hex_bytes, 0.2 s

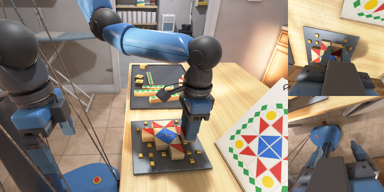R -182 298 271, 10 99 0, 2 0 -100, 94. L 130 341 373, 0 100 0, 10 0 -100, 34. Base. Camera 406, 1 52 85, 100 -1 0

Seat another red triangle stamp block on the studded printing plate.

8008008008008008000007EE7EA889800800800C4A800800800
